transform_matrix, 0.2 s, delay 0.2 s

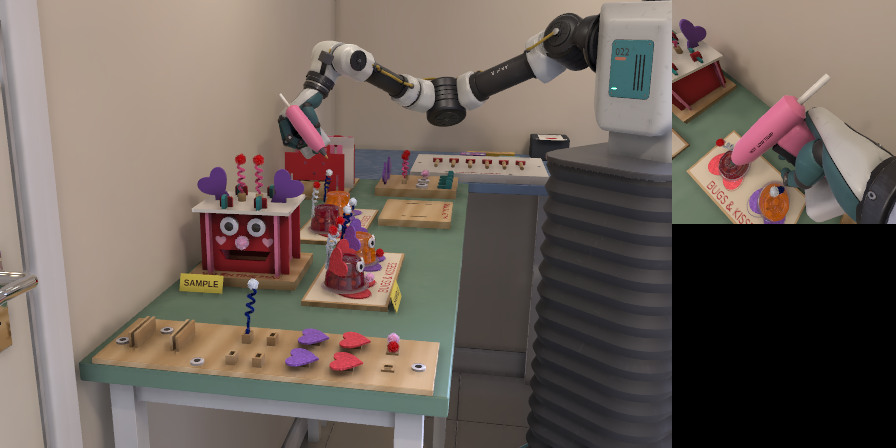R 495 -508 168, 2 38 -92, 85 -48 -18, 1, tips -4 19 120, 19 33 102, 5 37 102, -8 23 73, -18 26 88. Base. Camera 1346 811 434, -56 -79 -27, -81 58 0
matrix: 0.519 0.855 0.015 0.495 0.788 -0.485 0.380 -0.508 0.332 -0.185 -0.925 0.168; gripper: 0.001; thumb: -0.004 0.019 0.120; index: 0.019 0.033 0.102; middle: 0.005 0.037 0.102; ring: -0.008 0.023 0.073; little: -0.018 0.026 0.088
base: 0.000 0.000 0.000

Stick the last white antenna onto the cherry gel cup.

matrix: 0.499 0.866 0.037 0.534 0.799 -0.476 0.368 -0.536 0.336 -0.153 -0.929 0.075; thumb: -0.005 0.019 0.120; middle: 0.005 0.037 0.103; ring: -0.008 0.024 0.067; little: -0.016 0.024 0.086
